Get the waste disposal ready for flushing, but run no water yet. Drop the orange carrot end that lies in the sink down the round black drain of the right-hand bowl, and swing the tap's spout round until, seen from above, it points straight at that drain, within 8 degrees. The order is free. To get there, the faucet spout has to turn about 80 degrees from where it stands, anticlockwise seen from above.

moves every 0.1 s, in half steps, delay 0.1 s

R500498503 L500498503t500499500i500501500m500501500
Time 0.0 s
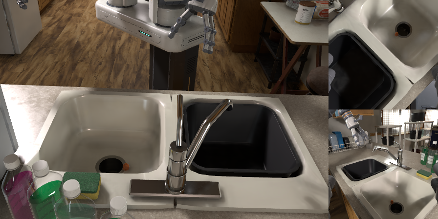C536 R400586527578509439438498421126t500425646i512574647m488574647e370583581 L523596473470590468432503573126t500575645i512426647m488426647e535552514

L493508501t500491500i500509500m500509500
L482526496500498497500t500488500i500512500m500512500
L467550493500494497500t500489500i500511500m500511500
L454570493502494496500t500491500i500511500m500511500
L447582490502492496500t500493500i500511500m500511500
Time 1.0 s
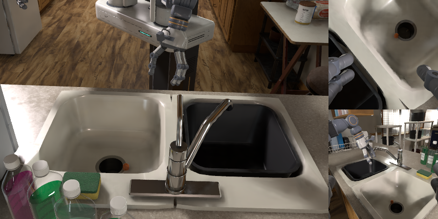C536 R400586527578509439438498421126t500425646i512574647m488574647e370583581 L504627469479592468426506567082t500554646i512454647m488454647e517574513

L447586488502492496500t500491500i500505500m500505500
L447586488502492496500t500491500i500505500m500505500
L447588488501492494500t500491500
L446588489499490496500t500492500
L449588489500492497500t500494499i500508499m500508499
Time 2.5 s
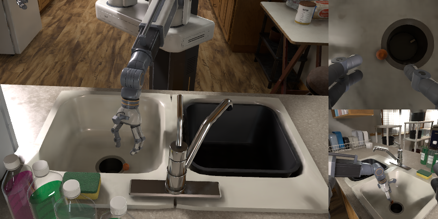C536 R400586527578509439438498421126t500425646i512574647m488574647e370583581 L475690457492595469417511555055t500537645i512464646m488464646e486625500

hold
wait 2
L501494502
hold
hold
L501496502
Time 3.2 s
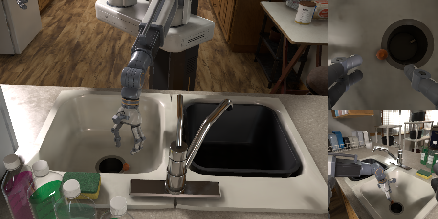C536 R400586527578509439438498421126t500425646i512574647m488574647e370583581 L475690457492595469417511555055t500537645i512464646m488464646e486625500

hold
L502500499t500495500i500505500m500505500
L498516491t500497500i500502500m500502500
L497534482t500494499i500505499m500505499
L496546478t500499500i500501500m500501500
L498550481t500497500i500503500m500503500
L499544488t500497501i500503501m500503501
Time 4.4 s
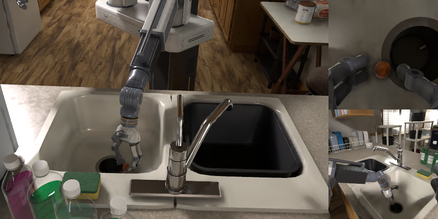C536 R400586527578509439438498421126t500425646i512574647m488574647e370583581 L474706452492595469417511555035t500526645i512474646m488474646e485638494

Lt500495500i500505500m500505500
Lt500495500i500505500m500505500
Lt500495500i500505500m500505500
Lt500495500i500505500m500505500
Lt500495500i500505500m500505500
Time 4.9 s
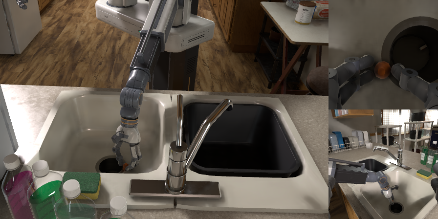C536 R400586527578509439438498421126t500425646i512574647m488574647e370583581 L474706452492595469417511555021t500519645i512481646m488481646e485638494

Lt500496500i500505500m500505500
Lt500501500i500505500m500499500
Lt500501500i500505500m500499500
Li500505500
Li500505500
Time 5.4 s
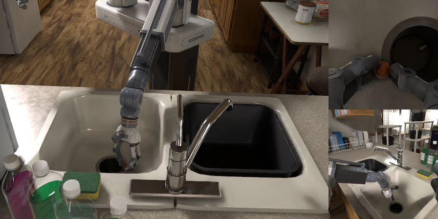C536 R400586527578509439438498421126t500425646i512574647m488574647e370583581 L474706452492595469417511555016t500518646i512487647m488482647e485638494

Lt500497499i500501499m500503499
Lt500493497i500503498m500505498
Lt500494498i500502499m500504499
L498492501i500503499m500504499
L497482502t500495499i500504499m500505499
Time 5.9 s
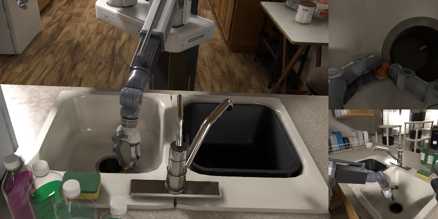C536 R400586527578509439438498421126t500425646i512574647m488574647e370583581 L474706452492595469417511555013t500516645i512488646m488483646e485638494

L484472505t500494498m500506498
L466466508i500504498
L452474509m500507498
L443490511t500494498i500503499
L451506508
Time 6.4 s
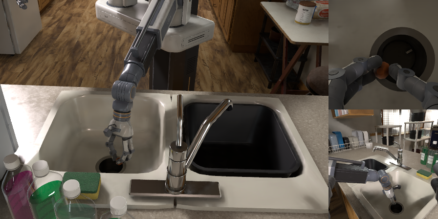C536 R400586527578509439438498421126t500425646i512574647m488574647e370583581 L466700453492595469417511555012t500515645i512491645m488483647e480634495

L468518507i500502500
L485516504t500497499i500501500m500503499
Lt500501500i500500499m500499500
Lt500502500i500498500m500498500
L501498502t500503500i500497500m500497500
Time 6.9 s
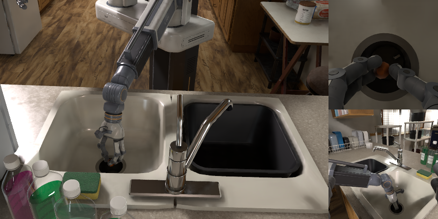C536 R400586527578509439438498421126t500425646i512574647m488574647e370583581 L460703454492595469417511555013t500516645i512490646m488482647e474636496

Lt500504500i500495500m500496500
Lt500506500i500490500m500494500
Li500490501m500497500
Li500492501
Lt500502500
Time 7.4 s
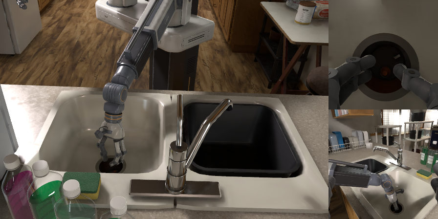C536 R400586527578509439438498421126t500425646i512574647m488574647e370583581 L460703454492595469417511555027t500523645i512480646m488477647e474636496

hold
hold
L504474505t500505500i500494500m500496500
L510448510t500513500i500486500m500487500
L525420509t500514500i500485500m500486500
L538408506499502498500t500511500
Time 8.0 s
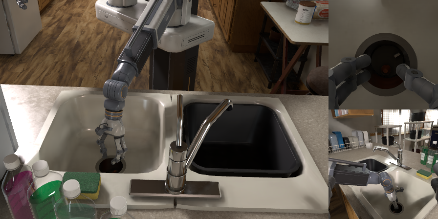C536 R400586527578509439438498421126t500425646i512574647m488574647e370583581 L461699455492595469417511555038t500528645i512473647m488473647e475632497

L550402499
L559404495498504497500
L566406487498504497500
L567408481498504497500m500499500
L567410476498502497500
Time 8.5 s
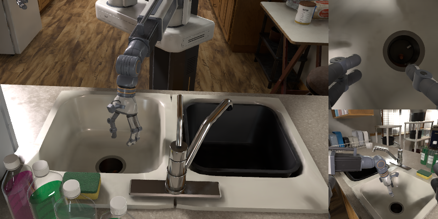C536 R400586527578509439438498421126t500425646i512574647m488574647e370583581 L474675454493594467419513557059t500539645i512463647m488463647e485613498

L568412473496504495500
L566414471496504495500
L567414469498504494500
L566414467499504496500
L567414466498504497500
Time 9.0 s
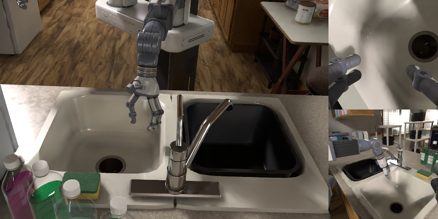C536 R400586527578509439438498421126t500425646i512574647m488574647e370583581 L491653447495594466421517559059t500539645i512463647m488462647e498595493

L567416466496504495500
L569416465496504495500
L569416465499504496500
L571418468499504496500m500501500
L574422468499504496500t500496500i500503500m500503500
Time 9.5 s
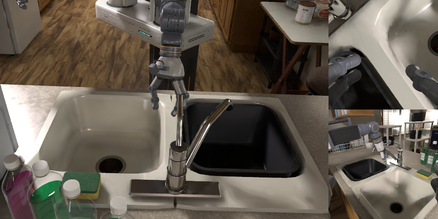C536 R400586527578509439438498421126t500425646i512574647m488574647e370583581 L508632437497593464424521562059t500539645i512463647m488462647e511578484

L578424470498504497500t500497500
L584430471499504498500i500502500
L589442474500504497500t500494499i500505499m500505499
L593474479502506499500t500499500i500501500m500501500
L587506486503504500500t500496500i500503500m500503500
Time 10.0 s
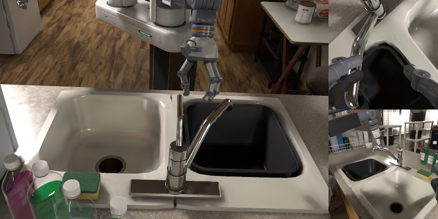C536 R400586527578509439438498421126t500425646i512574647m488574647e370583581 L529614429497593464427523565053t500536645i512465646m488466647e528563476

L564534488501502502500i500503500m500503500
L534548489501502502500t500495500i500505500m500505500
L513546490t500495500i500505500m500505500
L503536490t500495500i500505500m500505500
L499518496t500495500i500505500m500505500
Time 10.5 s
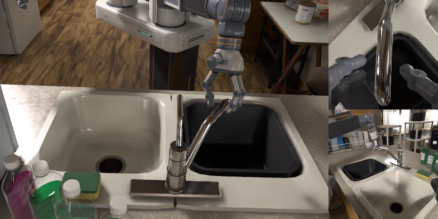C536 R400586527578509439438498421126t500425646i512574647m488574647e370583581 L543622425495594466429521567042t500530645i512470646m488471647e541569470

L500506500t500495500i500504500m500505500
Lt500495500i500504500m500505500
Lt500495500i500504500m500505500
Lt500496500i500504500m500505500
Lt500496500i500504500m500505500
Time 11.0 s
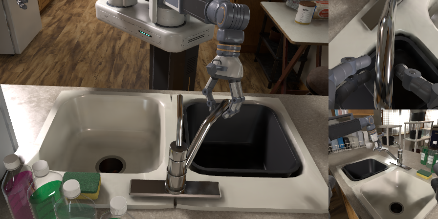C536 R400586527578509439438498421126t500425646i512574647m488574647e370583581 L543625424496594466429521567029t500523645i512476646m488478647e541572470

Lt500496500i500504500m500505500
L500496503t500501500i500504500m500505500
Lt500501500i500504500m500505500
Li500504500m500505500
Li500499500m500505500
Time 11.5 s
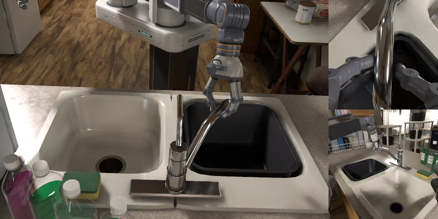C536 R400586527578509439438498421126t500425646i512574647m488574647e370583581 L543625424496594466429521567020t500521646i512482647m488486647e540572470

Li500499500m500505500
L496496505500498500500t500499500i500501500m500501500
L493496508501496502500t500495498i500504499m500503498
L486496511500490503500i500505499m500503498
L478496517499484506500t500496499
L468496524501476507500t500496499m500504499
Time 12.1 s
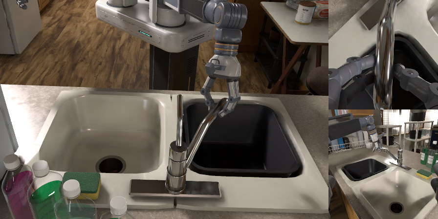C536 R400586527578509439438498421126t500425646i512574647m488574647e370583581 L541625426496594466425520563018t500520645i512483647m488487647e539572471

L460496526502470509500t500495499i500505499
L452496527500464510500m500504498
L448496528500462510500t500494498m500505498
L446496524501462512500t500493498i500506498
L445496520501462512500m500505498
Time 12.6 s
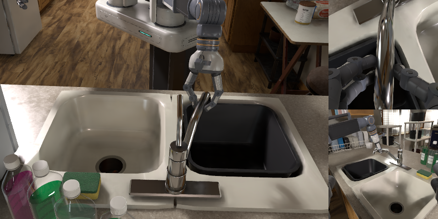C536 R400586527578509439438498421126t500425646i512574647m488574647e370583581 L530625432499594465409513539017t500520645i512483647m488488646e529572477

L444496516500462513500t500492497i500506498m500506498
L444496513500462513500i500507498
L443494508500462513500t500491497
L444494506500462513500
L444494503500460513500
